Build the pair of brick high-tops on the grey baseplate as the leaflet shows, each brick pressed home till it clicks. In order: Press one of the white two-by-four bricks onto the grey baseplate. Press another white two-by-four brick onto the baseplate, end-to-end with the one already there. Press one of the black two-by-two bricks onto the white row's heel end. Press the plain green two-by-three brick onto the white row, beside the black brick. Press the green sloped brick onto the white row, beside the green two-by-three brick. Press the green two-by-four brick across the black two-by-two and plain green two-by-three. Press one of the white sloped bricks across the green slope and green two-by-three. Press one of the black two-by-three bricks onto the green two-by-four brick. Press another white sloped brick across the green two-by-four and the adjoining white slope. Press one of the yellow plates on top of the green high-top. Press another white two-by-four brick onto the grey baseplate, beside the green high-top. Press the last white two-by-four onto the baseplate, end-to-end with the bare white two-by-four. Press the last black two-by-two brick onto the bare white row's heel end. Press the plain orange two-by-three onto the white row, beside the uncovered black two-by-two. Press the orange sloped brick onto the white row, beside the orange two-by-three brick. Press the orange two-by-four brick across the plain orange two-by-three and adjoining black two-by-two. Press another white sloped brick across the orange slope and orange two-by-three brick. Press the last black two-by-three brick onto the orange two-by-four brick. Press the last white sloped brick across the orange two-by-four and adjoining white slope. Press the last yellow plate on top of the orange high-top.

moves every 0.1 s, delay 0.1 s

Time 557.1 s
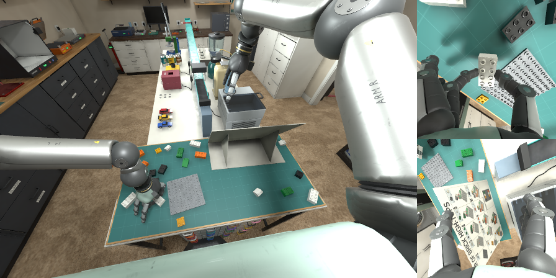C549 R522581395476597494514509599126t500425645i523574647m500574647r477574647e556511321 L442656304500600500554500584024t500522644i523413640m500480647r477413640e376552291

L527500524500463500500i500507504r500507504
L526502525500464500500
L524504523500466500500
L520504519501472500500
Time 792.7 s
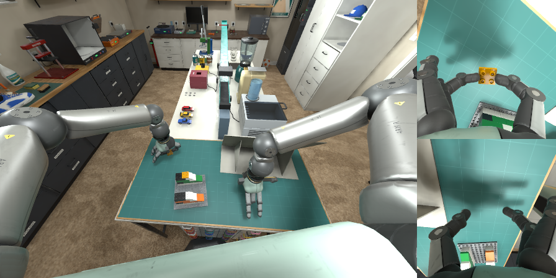C549 R540658310500600500507500400060t500460645i523602629m500538646r477603629e601545317 L444658362493598517592500538025t500523629i523412640m500481631r477411639e400554308

L513483449499476500500t500491496i500504502m500513494r500504502e495491498
Re498500501 L516484449499471499500i500504502m500514493r500504502e507480504
L519485448498469500500t500490495i500504502m500515492r500504502e516471508
L521487449498469500500e527471511
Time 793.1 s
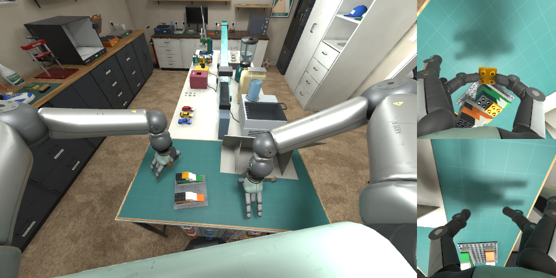C549 R540658310500600500507500400060t500460645i523602629m500538646r477603629e601545317 L450650340489598514572498569025t500523629i523416642m500481631r477416642e396549306

L523489451499468500500t500489495i500504502m500516492r500504502e532471511
L526491451499468500500e536477511
L528497452498468500500e537487511
L528507456498469500500i500503501m500516491r500503501e536502512
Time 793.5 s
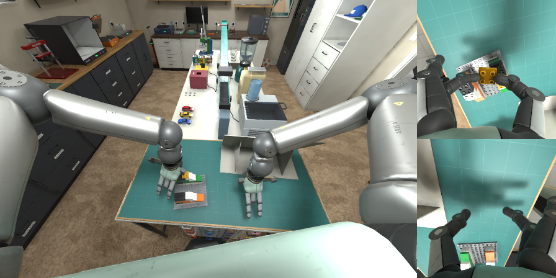C549 R540658310500600500507500400060t500460645i523602629m500538646r477603629e601545317 L460646319484598507533498594024t500523630i523420644m500481631r477420644e408536310

L525512464498474500500e534506510
L521512472499480500500e530505507
L514509480499486500500
L507505488499492500500
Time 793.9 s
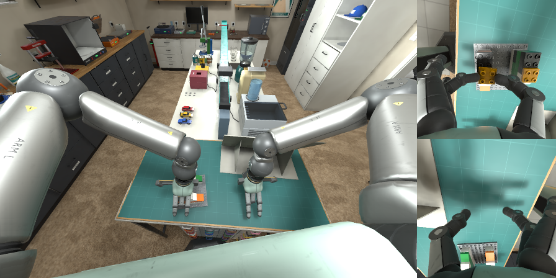C549 R540658310500600500507500400060t500460645i523602629m500538646r477603629e601545317 L470650304482598500497499600024t500523630i523422645m500481631r477423645e423537314

L502502494t500490495m500515493
Lt500493496i500501501m500510495r500501501
Lt500495497m500508496
Lr500500501
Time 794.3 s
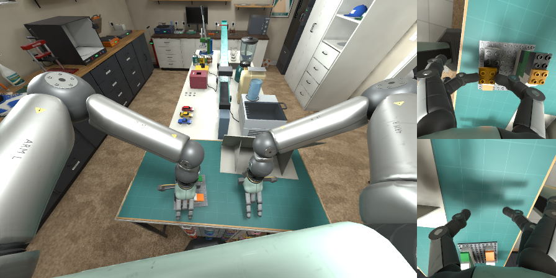C549 R540658310500600500507500400060t500460645i523602629m500538646r477603629e601545317 L471651302482598499493500600024t500523630i523423645m500481631r477423645e425539315

hold
Li500499500
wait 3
L500500500
hold
hold
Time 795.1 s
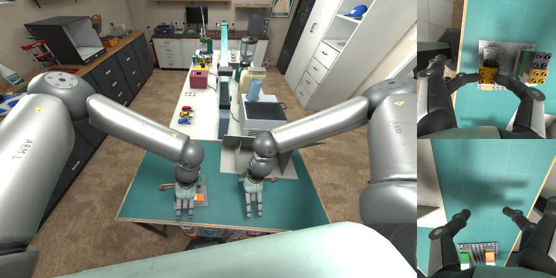C549 R540658310500600500507500400060t500460645i523602629m500538646r477603629e601545317 L471651303482598499493500600025t500523629i523422645m500481631r477422646e425539315

hold
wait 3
L498501502501499498500
L497503505501499496500
L497504503501500496500
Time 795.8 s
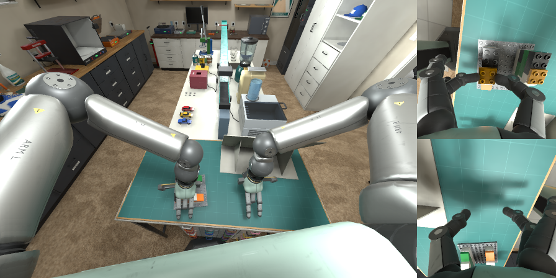C549 R540658310500600500507500400060t500460645i523602629m500538646r477603629e601545317 L471652304484599499492500600025t500523629i523422645m500481631r477422646e424539315

L499504500
L500502499
L500500500
L501500500i500500499r500499499
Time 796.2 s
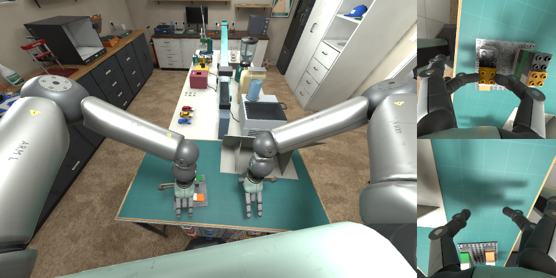C549 R540658310500600500507500400060t500460645i523602629m500538646r477603629e601545317 L471653304487599499492499600025t500523629i523422645m500481631r477422646e421540314

L501500498t500494497m500509496
L500500497r500500499
L498500496t500495498m500508497
L497500497
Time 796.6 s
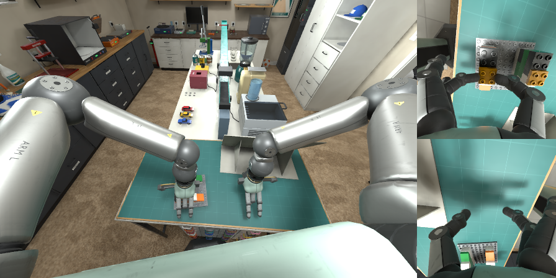C549 R540658310500600500507500400060t500460645i523602629m500538646r477603629e601545317 L471653304487599500492499600025t500523629i523422645m500481631r477422645e421540314

L497500499
L498502500t500494497m500510496
L499505500t500493497m500511495
L500507500t500492496m500513494
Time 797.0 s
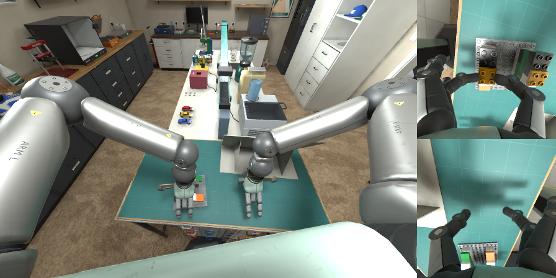C549 R540658310500600500507500400060t500460645i523602629m500538646r477603629e601545317 L471654304487599500492499600025t500523629i523422645m500481631r477423645e421541315

L500508500t500491496m500515493
Lt500490496m500516493
Lm500517493
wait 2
L500503500t500495498m500509497
L500502500t500499500m500501500
L500501500t500501500m500499500
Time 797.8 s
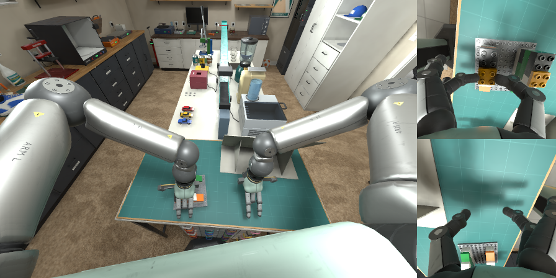C549 R540658310500600500507500400060t500460645i523602629m500538646r477603629e601545317 L471655304487599500492499600025t500523629i523422645m500480630r477423645e421541315

L500500500
Lt500502500m500499500
L499499499t500502500i500498499m500498500r500498499
L499498499t500506500i500495498m500494501r500495498
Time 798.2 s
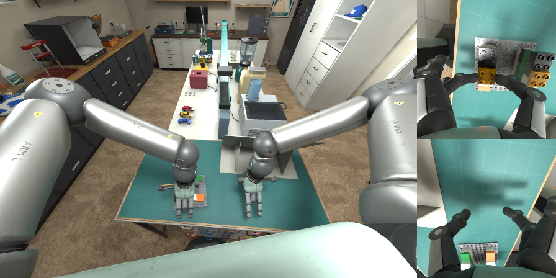C549 R540658310500600500507500400060t500460645i523602629m500538646r477603629e601545317 L471655304487599499492500600028t500524629i523422645m500479629r477423645e421541314

L499496499t500508500i500488494m500490501r500486493
L499490498t500511504i500486492m500488504r500485492
L496482498t500512509i500487492m500488508r500487492
L482477496t500513513i500488492m500488512r500488491
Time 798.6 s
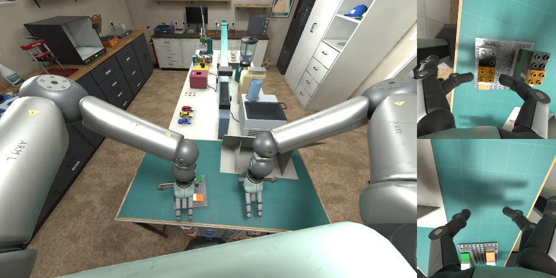C549 R540658310500600500507500400060t500460645i523602629m500538646r477603629e601545317 L471651304487599500492499600046t500532630i523410639m500469632r477409638e421540314

L466476494t500512513i500491493m500489513r500490493e466477486
L456478492t500512509i500493494m500489509
L450481491t500507505r500496497
L450485491t500504502
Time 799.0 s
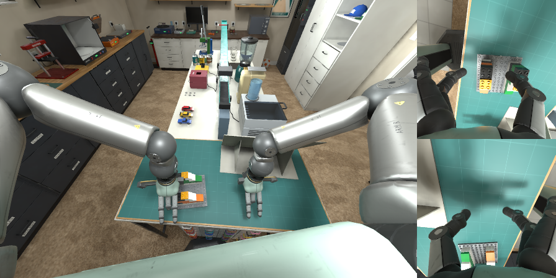C549 R540657310500600500507500400060t500460645i523602629m500538646r477603629e601544317 L455641302487599500492499600076t500547644i523400631m500454646r477399630e407531309

L453488491i500498499
L462492492e466492474
L473495495e476494480
L484497497
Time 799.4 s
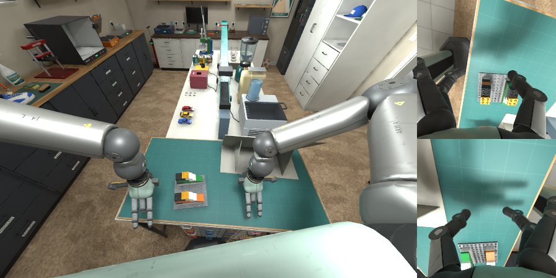C549 R540658310500600500507500400060t500460645i523602629m500538646r477603629e602545317 L437637300487599500492499600081t500550645i523397629m500452647r477398629e387527297

L492498498
hold
hold
L500500499
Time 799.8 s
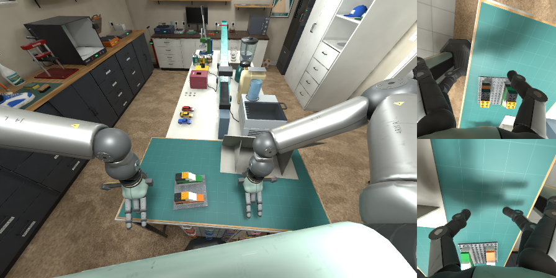C549 R540658310500600500507500400060t500460645i523602629m500538646r477603629e601545317 L434637299487599499492500600080t500549645i523397629m500452647r477398629e382526293

hold
hold
hold
hold
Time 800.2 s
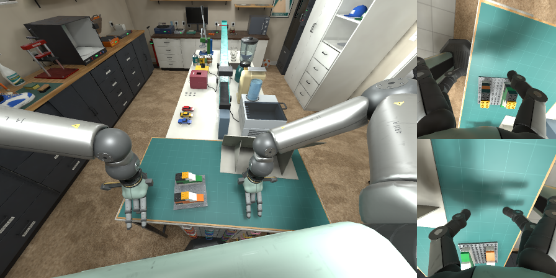C549 R540658310500600500507500400060t500460645i523602629m500538646r477603629e601545317 L434637299487599499492500600080t500549645i523397629m500452647r477398629e382526293

hold
hold
hold
hold
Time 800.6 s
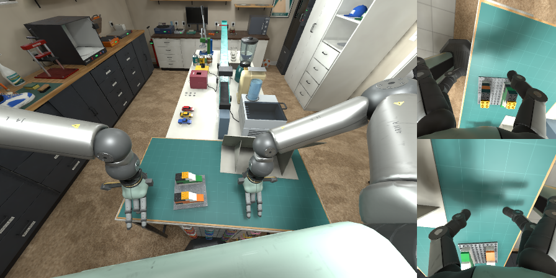C549 R540658310500600500507500400060t500460645i523602629m500538646r477603629e601545317 L434637299487599499492500600080t500549645i523397629m500452647r477398629e382526293

done
